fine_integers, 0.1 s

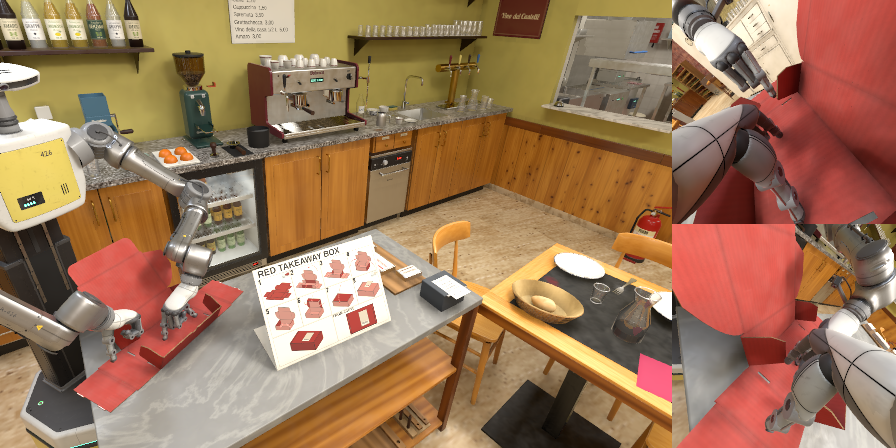R 570 -148 869, 1 -7 -100, -17 98 -7, 57, tips 10 0 134, 16 100 136, 7 47 80, -11 44 72. L 597 13 814, 0 -4 -100, 0 100 -4, 74, tips 8 13 131, 17 -106 136, 7 -47 80, -11 -44 71. Base. Camera 1434 -615 1723, -36 79 -49, 90 43 3
56957,-14803,86874,-2669,31215,-1112,5712,1032,25,13426,1642,10008,13568,679,4706,8016,-1061,4364,7167,59709,1332,81438,32,31401,-584,7360,843,1320,13100,1672,-10590,13605,702,-4729,8028,-1074,-4382,7142,0,0,0

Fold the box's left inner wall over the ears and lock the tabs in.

58516,-16699,89535,-2217,31298,-513,4471,1231,921,13123,1638,8985,13068,681,4710,7954,-1063,4297,7141,59674,1601,80844,15,31439,-505,7235,778,1423,13056,1734,-10114,13707,703,-4732,8033,-1073,-4365,7175,3,-3,0
